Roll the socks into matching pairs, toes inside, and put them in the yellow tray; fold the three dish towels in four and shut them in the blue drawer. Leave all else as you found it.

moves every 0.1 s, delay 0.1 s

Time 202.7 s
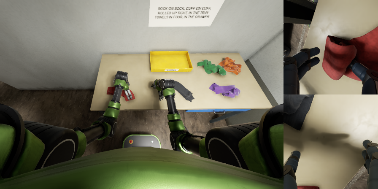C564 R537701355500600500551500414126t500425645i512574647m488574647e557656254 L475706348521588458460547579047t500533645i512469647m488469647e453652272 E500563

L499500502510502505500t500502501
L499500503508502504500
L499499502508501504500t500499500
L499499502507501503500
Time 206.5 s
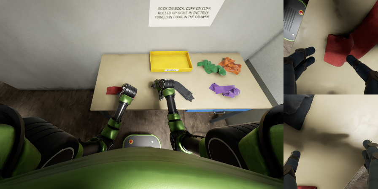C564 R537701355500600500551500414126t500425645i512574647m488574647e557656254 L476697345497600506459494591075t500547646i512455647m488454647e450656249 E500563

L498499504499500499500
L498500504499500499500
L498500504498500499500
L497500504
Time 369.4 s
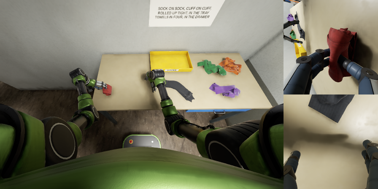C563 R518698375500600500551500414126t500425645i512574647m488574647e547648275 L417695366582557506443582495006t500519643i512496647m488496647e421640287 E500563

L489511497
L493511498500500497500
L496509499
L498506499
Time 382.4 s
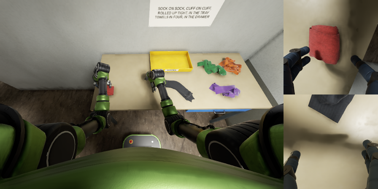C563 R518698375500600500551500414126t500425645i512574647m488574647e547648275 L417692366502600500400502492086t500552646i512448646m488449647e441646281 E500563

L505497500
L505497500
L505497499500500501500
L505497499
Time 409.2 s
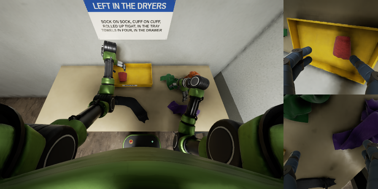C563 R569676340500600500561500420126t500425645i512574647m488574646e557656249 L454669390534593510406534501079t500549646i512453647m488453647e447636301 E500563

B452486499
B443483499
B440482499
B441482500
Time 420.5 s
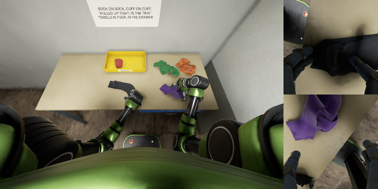C563 R568677343500600500561500421126t500425645i512574647m488574646e556656254 L485710339500600500478500598075t500547646i512455646m488455646e444656248 E500563

L499500482499505500500
L500500482499504500500
L500500482499503500500t500499499
L500500482499503500500
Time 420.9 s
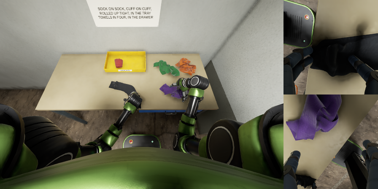C563 R568677343500600500561500421126t500425645i512574647m488574646e556656254 L485710334500600500485500599075t500546646i512455646m488455646e442656244 E500563

L500500482
L500500483500503499500
L501499485
L501499488
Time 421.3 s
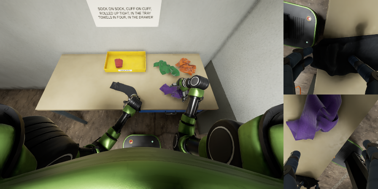C563 R568677343500600500561500421126t500425645i512574647m488574646e556656254 L485710329500600499488501599074t500546645i512455646m488455646e439656240 E500563

L501499492499501500500
Lt500500501
L500500498
Lt500501501
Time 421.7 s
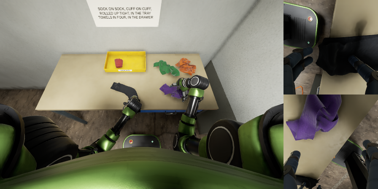C563 R568677344500600500561500421126t500425645i512574647m488574646e556656254 L486710326500600499489501599074t500546645i512455646m488455646e438656238 E500563

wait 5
Lt500500499
hold
hold
hold
hold
L500500497
L500500496
L500500493
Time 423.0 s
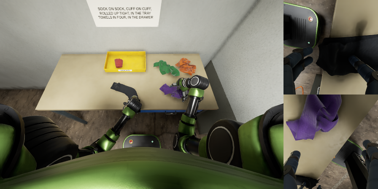C563 R568677343500600500561500421126t500425645i512574647m488574646e556656254 L486710326500600498489502599075t500547645i512455646m488455646e438656238 E500563

L500500491t500500501
L501500490
L501499489501500500500
L501496488505500500500
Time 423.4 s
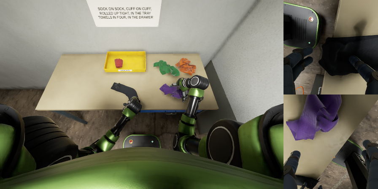C563 R568677343500600500561500421126t500425645i512574647m488574646e556656254 L486710324500600499489501599076t500548645i512455646m488455646e437656237 E500563

L500493488509500501500t500498500
L500492487513500502500
L500494487517499502500t500499500
L500498486519499502500
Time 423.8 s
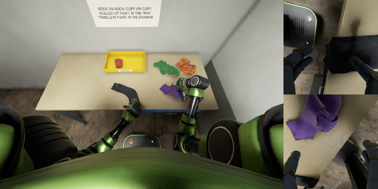C563 R568677343500600500561500421126t500425645i512574647m488574646e556656254 L486708321499600506489494599075t500547646i512455646m488455646e433655233 E500563

L500500487521499502500
L500502487521499502500
L500504487521498502500
L501505488521498502500
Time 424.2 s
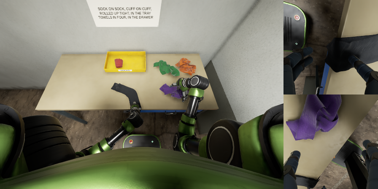C563 R568677344500600500561500421126t500425645i512574647m488574646e556656254 L486708317496596526488473596075t500546646i512455646m488455646e424653230 E500563

L501505490521498503500
L500506492522499503500
L500507494522499503500
L501510495522500503500
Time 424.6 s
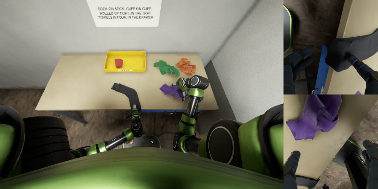C563 R568677344500600500561500421126t500425645i512574647m488574646e556656254 L486710315493588547488452587075t500546646i512455646m488455646e418652233 E500563

L502513497522500503500
L502515497521500503500
L502516498521500502500
L501513498519500502500
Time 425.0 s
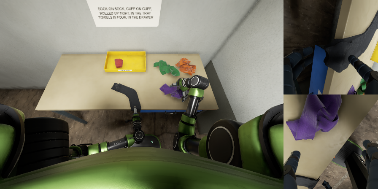C563 R568677344500600500561500421126t500425645i512574647m488574646e556656254 L486713314490574566489433573075t500546646i512455646m488455646e418652238 E500563

L501510500517500502500
L500506505512500502500
L500503511
L499501518
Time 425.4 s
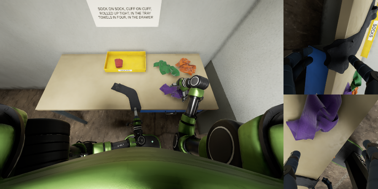C563 R568677344500600500561500421126t500425645i512574647m488574646e556656254 L487716315488560579491420559075t500546646i512455646m488455646e423654241 E500563

L500500522
L500499522
L500499518
L499499512
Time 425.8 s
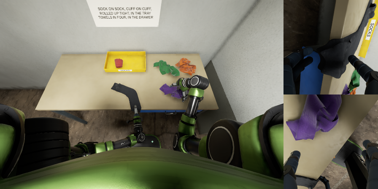C563 R568677344500600500561500421126t500425645i512574647m488574646e556656254 L487717321488558580491419558075t500546646i512455646m488455646e426654240 E500563

hold
hold
hold
hold
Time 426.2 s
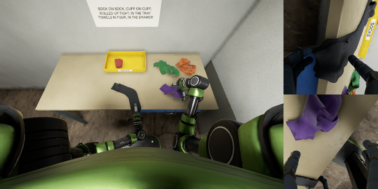C563 R568677344500600500561500421126t500425645i512574647m488574646e556656254 L486717324488558580491419558075t500546646i512455646m488455646e427655239 E500563

L500502498503502500500t500496500i500504500m500504500
L501505498506504500500t500489500i500512500m500512500
L501507498509505501500t500489500i500512500m500512500
L501506498510505501500t500488500i500512500m500512500
L501503499509506501500t500488500i500511500m500512500
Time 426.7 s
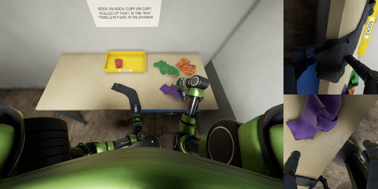C563 R568677344500600500561500421126t500425645i512574647m488574646e556656254 L487718324490554583493416554058t500538646i512463646m488463646e427655240 E500563

L501499498508506501500t500493499i500505500m500504500
L500496497506505501500t500499499m500502500
L500493496503504500500t500494498i500503499m500503499
L500491496t500485496i500510498m500511498
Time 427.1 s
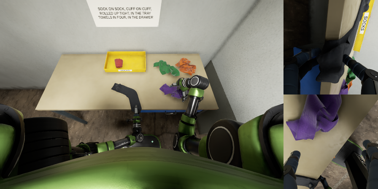C563 R568677344500600500561500421126t500425645i512574647m488574646e556656254 L487718324494546588497411546043t500531646i512471647m488471647e428655240 E500563

L500489495t500477493i500517496m500517496
L500488496t500479493i500519495m500517495
L500487497t500487496i500516496m500514496
L500487499t500495500i500509499m500513497
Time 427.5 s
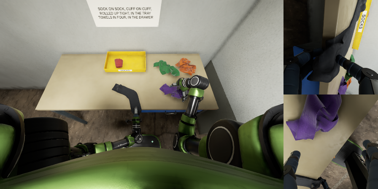C563 R568677344500600500561500421126t500425645i512574647m488574646e556656254 L487715322496546589498411546021t500515641i512478645m488476646e425654239 E500563

L500489499t500502503i500502501m500505500
L500489499t500505504i500499502m500501502
L500490499501500500500t500505503
L500491499i500499501m500501501
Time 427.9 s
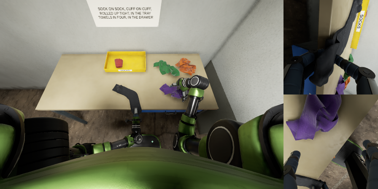C563 R568677344500600500561500421126t500425645i512574647m488574646e556656254 L487712322497546589498411546011t500512642i512485644m488484645e423654239 E500563

L500492499t500503501
L500494499i500499501m500501500
Lt500502501m500501500
Lt500502501i500499501
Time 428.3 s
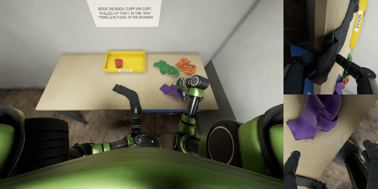C563 R568677344500600500561500421126t500425645i512574647m488574646e556656254 L487709322497546589498411545016t500516644i512484645m488483646e421653239 E500563

Lt500502501
Lt500509501i500491501m500491501
Li500490501
Li500490500
Lt500503500i500496500
